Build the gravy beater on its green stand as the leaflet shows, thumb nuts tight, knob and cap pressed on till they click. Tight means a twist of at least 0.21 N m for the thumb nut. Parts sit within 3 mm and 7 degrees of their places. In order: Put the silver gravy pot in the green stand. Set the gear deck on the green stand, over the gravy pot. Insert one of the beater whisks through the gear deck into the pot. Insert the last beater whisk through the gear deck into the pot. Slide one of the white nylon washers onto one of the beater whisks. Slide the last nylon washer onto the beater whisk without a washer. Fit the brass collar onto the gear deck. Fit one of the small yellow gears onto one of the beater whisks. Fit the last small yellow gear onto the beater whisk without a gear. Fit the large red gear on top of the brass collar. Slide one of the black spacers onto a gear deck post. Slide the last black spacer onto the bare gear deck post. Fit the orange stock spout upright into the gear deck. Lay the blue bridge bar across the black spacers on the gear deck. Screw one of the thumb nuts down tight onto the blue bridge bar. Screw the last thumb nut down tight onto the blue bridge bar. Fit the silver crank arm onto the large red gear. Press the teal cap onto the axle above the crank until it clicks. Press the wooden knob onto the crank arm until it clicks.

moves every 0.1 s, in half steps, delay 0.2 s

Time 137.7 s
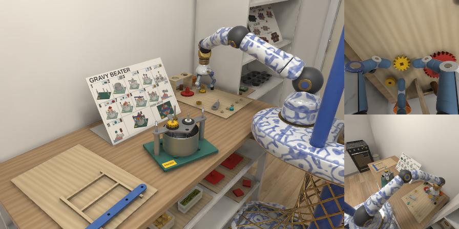C529 R548653618500600500400500510051t500467634i529517635m471517634e574563545

hold
R500516500
R500530500
R500532500
R499528498
R499518498
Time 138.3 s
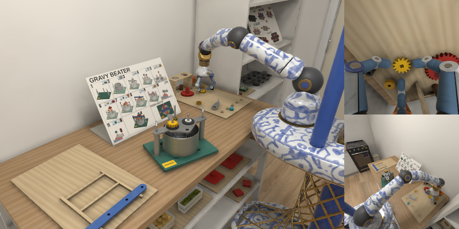C529 R548656618500600500400500510051t500467634i529517635m471517634e574564546

hold
R500502500
hold
Rt500502498i498499498m503499498
Rt500504498i496497498m505498498
Rt500504499
Ri496497500m504497500
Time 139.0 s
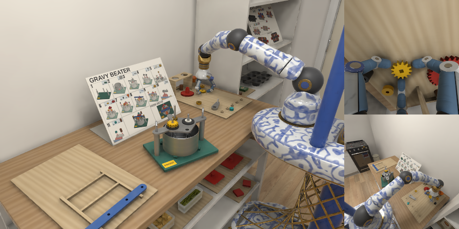C529 R548660618500600500400500510050t500467634i529517634m471516634e574566547

Ri496498500m504497500
Rt500501500i500501500m502499500
Rt500499500i497499498m503499498
Rt500502499i493496496m507497496
Rt500505497i489494494m510494494
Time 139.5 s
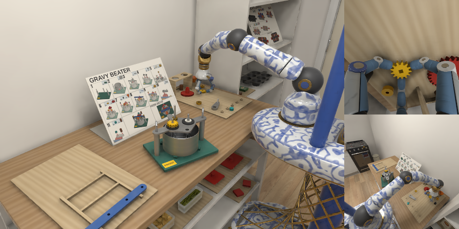C529 R548660618500600500400500510041t500471633i525514633m476513633e574566547

Rt500506497i489494495m510494495
Ri490495495m509496495
hold
Rt500506497
Ri491495496m509497496
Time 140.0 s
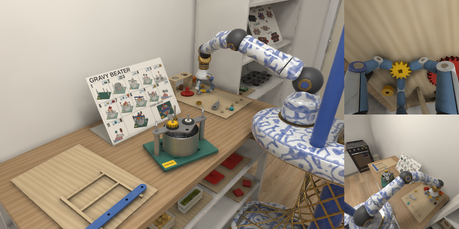C529 R548660618500600500400500510038t500471633i523512631m478511631e574566547

hold
R500496500
R500478500
R502460495e500480487
R504458469
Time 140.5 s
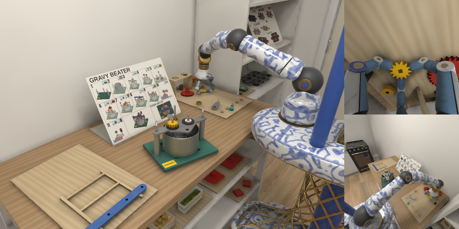C529 R548660618500600500400500510037t500471633i523513631m478512631e574566547

R504460439500498500500
R506464413
R507470399499498498500m508496497
R507472394499496498500
R504472393e511440419
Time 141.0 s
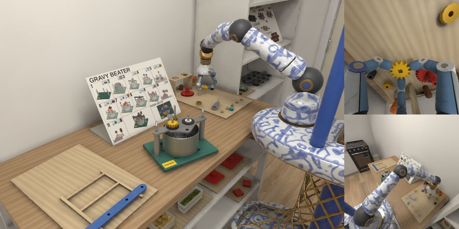C529 R548649605499600501400499509037t500471633i523513631m478512631e574552535

R500472394497498499500e514450420
R494472390
R487472391498496496500
R482474394
R477474397499498498500
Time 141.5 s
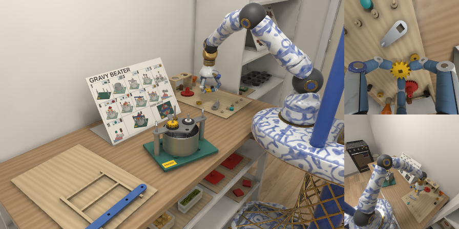C529 R548642576499600501400499507038t500471633i523513631m478512632e578536512

R474472396497496499500e527474436
R471472398
R466474398499498498500
R467474400499498498500
R464472399498496501500
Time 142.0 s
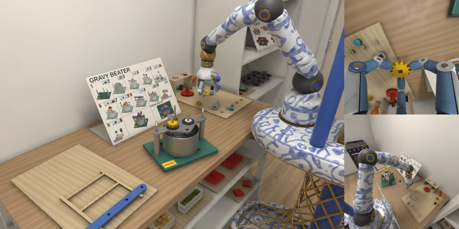C529 R542634547500600500400500503038t500471633i523513631m478512632e586527494

R461472401498496501500e519494456
R461474401
R460474399499498498500
R460474404497496499500
R460474404498496501500
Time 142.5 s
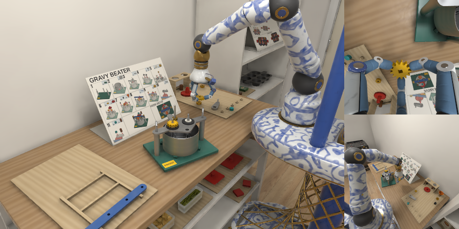C529 R531626519500600501400500501038t500471633i523513631m478512632e593525481

R462476403e500512462
R463478404498498501500e494518460
R465482412
R472492435498498501500
R484502461500498500500
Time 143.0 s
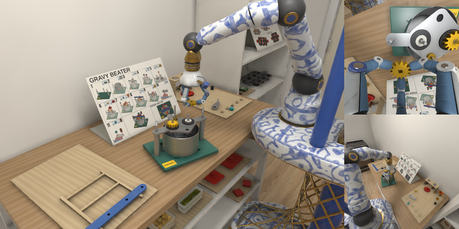C529 R520619492500600501400500499038t500471633i523513631m478512632e593527471

R492504481
R496502493
R499500498498500501500
hold
hold
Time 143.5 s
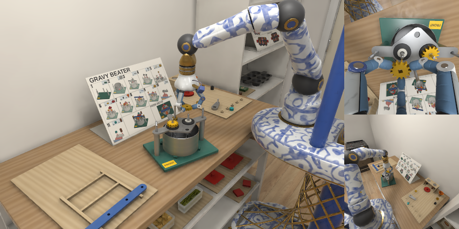C529 R515619482500600501400500497038t500471633i523513631m478512632e592530467

hold
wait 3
R503502494501500497500t500507496i492494495m508496496
R508506485500500496500
R508508480500498496500
R507510483502498495500
